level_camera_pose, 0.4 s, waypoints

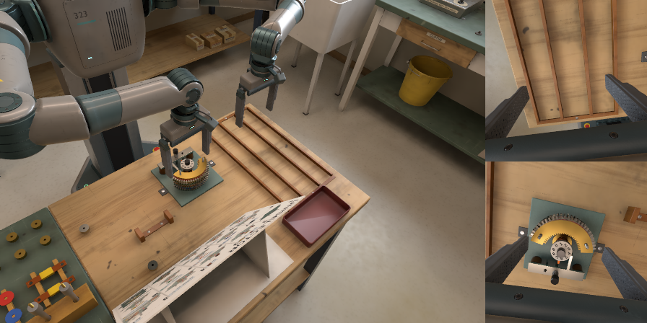R -95 722 612, 0 100 0, -70 0 -71, 123. L 102 710 821, 0 100 0, -75 0 -66, 128. Base. Camera 821, 7 76 65, 100 -9 0
R476680403500600500430500429123 L526677455500600500425500434128 B500500500

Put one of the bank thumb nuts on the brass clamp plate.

R472676383500600500493500400043 L525677455
